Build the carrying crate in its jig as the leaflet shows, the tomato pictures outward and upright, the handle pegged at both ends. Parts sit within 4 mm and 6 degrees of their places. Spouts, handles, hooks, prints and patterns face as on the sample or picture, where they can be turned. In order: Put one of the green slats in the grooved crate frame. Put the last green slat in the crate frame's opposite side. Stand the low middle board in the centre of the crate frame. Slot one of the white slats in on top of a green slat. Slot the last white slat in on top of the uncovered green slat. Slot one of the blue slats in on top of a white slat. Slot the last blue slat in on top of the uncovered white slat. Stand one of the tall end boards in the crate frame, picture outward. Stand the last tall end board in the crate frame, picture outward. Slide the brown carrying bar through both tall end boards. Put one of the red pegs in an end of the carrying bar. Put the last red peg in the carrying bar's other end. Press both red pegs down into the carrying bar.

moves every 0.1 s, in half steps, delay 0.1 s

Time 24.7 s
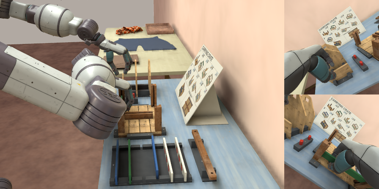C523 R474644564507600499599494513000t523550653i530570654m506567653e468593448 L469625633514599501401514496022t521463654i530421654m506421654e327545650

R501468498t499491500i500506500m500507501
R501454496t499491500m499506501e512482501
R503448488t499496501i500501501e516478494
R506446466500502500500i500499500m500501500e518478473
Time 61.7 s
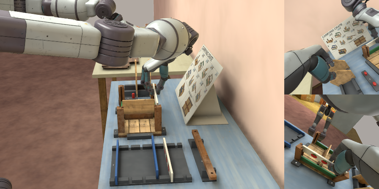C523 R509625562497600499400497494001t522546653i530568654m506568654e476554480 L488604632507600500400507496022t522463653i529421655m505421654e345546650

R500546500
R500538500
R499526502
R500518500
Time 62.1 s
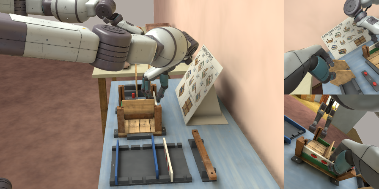C523 R509634562497600499400497494001t522546653i530568654m506568654e473558483 L488604633507600500400507496022t522463653i529421655m505421654e345546650

R500510500
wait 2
R500500500t502511496i500493497m500496498
R500498500t501504499i500498499m500499499
Rt500499500i500501500m500501500
hold
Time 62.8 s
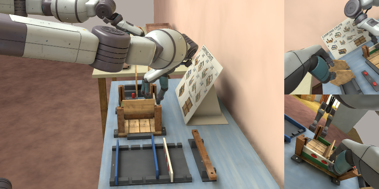C523 R509636562497600499400497494003t522546653i530569654m506569654e473559484 L488604633507600500400507496022t522463653i529421655m505421654e345546650

Rt500499500i500501500m500501500
R500496500t500499500m500501500
R500484500t500497500i500503500m500503500e507486490
R500468500t500496500i500503500m500504500
R501454498500502500500t500497500i500504500
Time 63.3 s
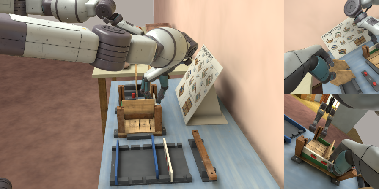C523 R509634562497600499400497494008t522543653i530571654m506571654e473559483 L488604633507600500400507496022t522463653i529421655m505421654e345546650

R501450496500504500500t500499500i500503500m500503500
R502458487500512500500
R501470477500522500500
R503482466502532501500
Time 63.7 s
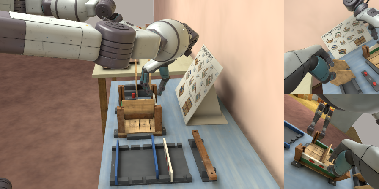C523 R509624560498600499400498503014t522541653i530575655m506575654e479555474 L488604633507600500400507496022t522463653i529421655m505421654e345546651

R505486460501538503500e530506405
R504488457501540503500
R503486459501540503500
R503486459502540501500
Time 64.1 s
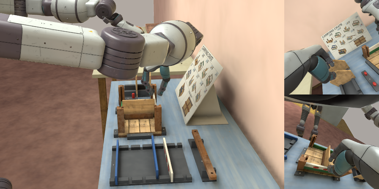C523 R510621552497600500404498529014t522541653i530575655m506575654e484556454 L488604632507600500400507496022t522463653i529421655m505421654e345546651

R503488459502538501500
R503488459502538501500
R503488459501540503500e504500411
R505488460501540503500
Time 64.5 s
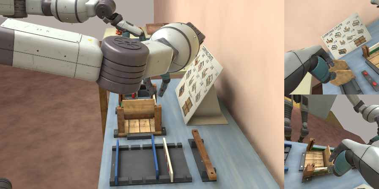C523 R511619545498600501414498552014t522541653i530575655m506575654e485558440 L488604633507600500400507496022t522463653i529421655m505421654e345546651

R503490459502540501500
R503496459502538501500
R504498457500538500500
R503500459500538500500e491496420
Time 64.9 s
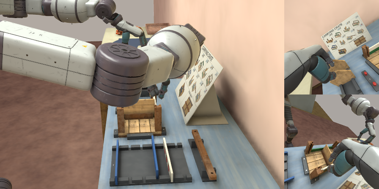C523 R511617536498600502432497573014t522541653i530575655m506575654e485558422 L488604632507600500400507496022t522463653i529421655m505421654e345546650

R502500461502540501500e490494421
R502500461502540501500
R503500459502538501500
R503500459502538501500
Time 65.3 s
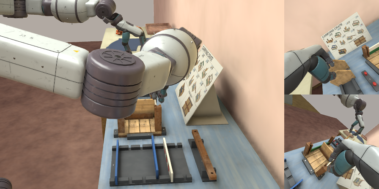C523 R512617528498600503456497590014t522541653i530575655m506575654e483557405 L488604633507600500400507496022t522463653i529421655m505421654e345546651

R503500459500538500500
R503502459500538500500
R502502461500540500500e482482437
R502502461500540500500e480480439
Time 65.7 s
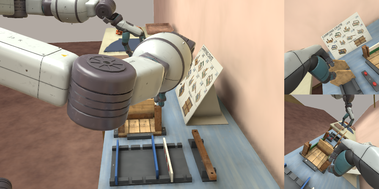C523 R513617520499600503482497598014t522541653i530575655m506575654e479556391 L488604633507600500400507496022t522463653i529421655m505421654e345546650

R502502461500538500500e480482443
R503506459500538500500
R503510459500538500500
R504512462500538500500
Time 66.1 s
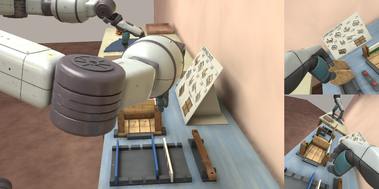C523 R513618511500600503510497599014t522541653i530575655m506575654e475552380 L488604633507600500400507496022t522463653i529421655m505421654e345546651

R502516461500540500500
R502516461500540500500
R502516461500540500500
R505514460500538500500
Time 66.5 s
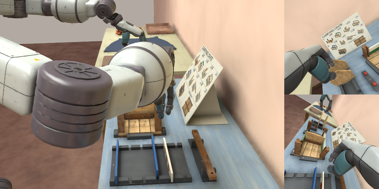C523 R514622502501600503540497591014t522541653i530575655m506575654e469553369 L488604633507600500400507496022t522463653i529421655m505421654e345546651

R502514461501538498500
R502514461501538498500e477508473
R502514461498540499500
R505514460498540499500
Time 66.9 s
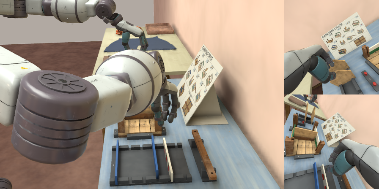C523 R515624494502600503564496577014t522541653i530575655m506575654e464554363 L488604632507600500400507496022t522463653i529421655m505421654e345546650

R502516461500540500500
R503518459500540500500
R504516462498538499500
R504516462498538499500
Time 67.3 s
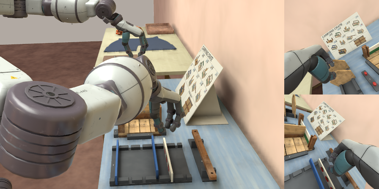C523 R516627487503600503581496559014t522541653i530575655m506575654e460557360 L488604632507600500400507496022t522463653i529421655m505421654e345546650

R501514462498538499500e491508492
R502514461498540499500
R504514462498540499500
R504516462499538502500
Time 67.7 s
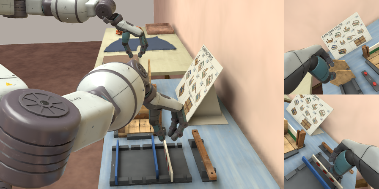C523 R516630478504600502595495530014t522541653i530575655m506575654e458561357 L488604633507600500400507496022t522463653i529421655m505421654e345546651

R503516463499536502500
R502520468497534501500
R502522475498528499500
R501528484498516499500
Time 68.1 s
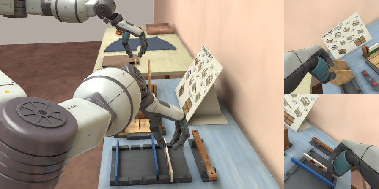C523 R517633471504600501599496509014t522541653i530575655m506575654e457563357 L488604632507600500400507496022t522463653i529421655m505421654e345546651

R500530493e499506504
R498522499
hold
hold
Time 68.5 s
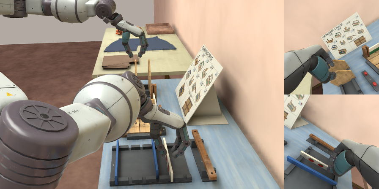C523 R517638470505600500600495505014t522541653i530575655m506575654e456565358 L488604633507600500400507496022t522463653i529421655m505421654e345546650

hold
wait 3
R502512501499500497500
R502524501499498497500
R500534500499498497500
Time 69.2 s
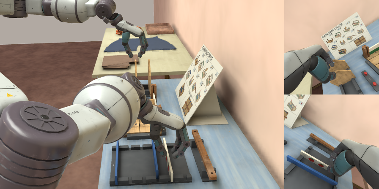C523 R517640470505600500600495505014t522541653i530575655m506575654e456565358 L488604633507600500400507496022t522463653i529421655m505421654e345546650

R500530500
R499528502
R500524500
R500516500
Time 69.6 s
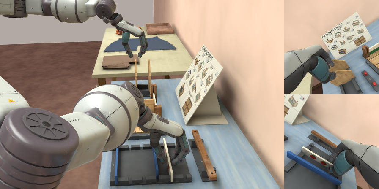C523 R517646470506600500600494506014t522541653i530575655m506575654e455568359 L488604632507600500400507496022t522463653i529421655m505421654e345546650

hold
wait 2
Rt500503500i500497500m500497500
Rt500505500i500495500m500495500
hold
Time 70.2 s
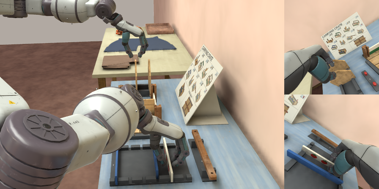C523 R517647470506600500600494506011t522542653i530574655m506574654e455569359 L488604633507600500400507496022t522463653i529421655m505421654e345546650

Rt500504500i500495500m500495500
Rt500504500i500495500m500495500
Rt500499500i500499500m500498500
Rt500506498i500497498m500499499
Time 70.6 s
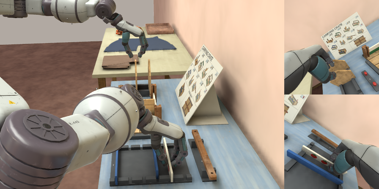C523 R517647470506600500600494506004t522545654i530569655m505569655e455569359 L488604633507600500400507496022t522463653i529421655m505421654e345546650

Rt501512496i499494497m501498498
Rt501518494i499490496m501496497
Rt501516495
Rm500495498
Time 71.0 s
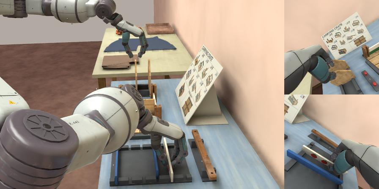C523 R517647470506600500600494506002t522547653i529569654m506569654e455569359 L488604633507600500400507496022t522463653i529421655m505421654e345546650

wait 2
R500484500499500502500
R500466500498502503500
R499452502e511476498
R496448507
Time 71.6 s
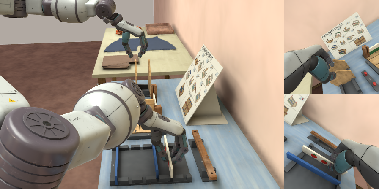C523 R517643470505600499600495505002t521547653i529569654m506569654e456568359 L488604632507600500400507496022t522463653i529421655m505421654e345546650

R490440519
R482430534
R473420547e529484529
R471414555e534482535
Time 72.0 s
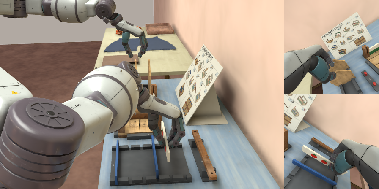C523 R514630475505600499600495505002t521547653i529569654m506569654e458565360 L488604632507600500400507496022t522463653i529421655m505421654e345546651

R465418563e538490547
R460432572e542498559
R455456583e546510576
R451478592e544520589
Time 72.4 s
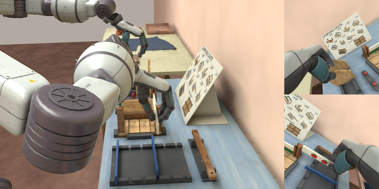C523 R506613491505600499600495505002t521547653i529569654m506569654e468563374 L488604632507600500400507496022t522463653i529421655m505421654e345546650

R448494597e540528599
R446496599e537528604
R445498598e532528608
R446496596e526526609
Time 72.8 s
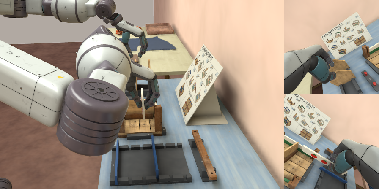C523 R496613508505600499600495505002t521547653i529569654m506569654e474567389 L488604633506600500400506496022t522463653i529421655m505421654e345546650

R448496597e522524611
R448496597e517522612
R448496597e511520613
R447496594e506516610
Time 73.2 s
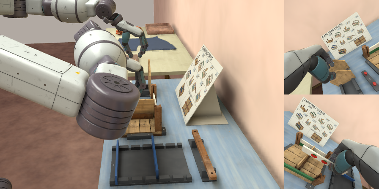C523 R485612528505600499600495505002t521547653i529569654m506569654e479572412 L488604632506600500400506496022t522463653i529421655m505421654e345546650

R452500583e501516599
R461502570e497512580
R476514544e494512549
R487520523e494512520
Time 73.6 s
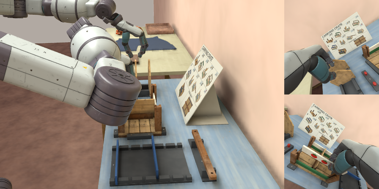C523 R476612544505600499600495505001t521547653i529569654m506569654e479576433 L488604633507600500400507496022t522463653i529421655m505421654e345546650

R497518505502500501500e496510502
hold
hold
hold
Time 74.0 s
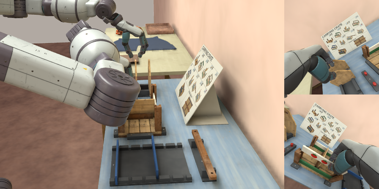C523 R475615546505600499600495505001t521547653i529569654m506569654e478577436 L488604632507600500400507496022t522463653i529421655m505421654e345546650

R500500500t503514495
hold
hold
hold
Rt502515495
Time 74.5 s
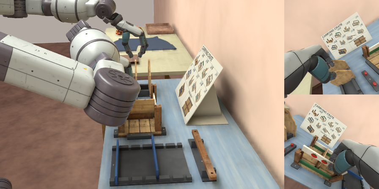C523 R475615546505600499600495505001t522547653i529569654m506569654e478577436 L488604633507600500400507496022t522463653i529421655m505421654e345546650

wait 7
R500508500501496498500
R500514500504494498500
R500518500
R500516500
R500516500
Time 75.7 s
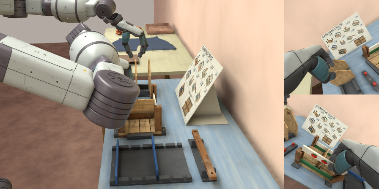C523 R475617546506600501600494507001t522547653i529569654m506569654e478578434 L488604632507600500400507496022t522463653i529421655m505421654e345546650

R500514500
R500514500
R500512500
R500508500
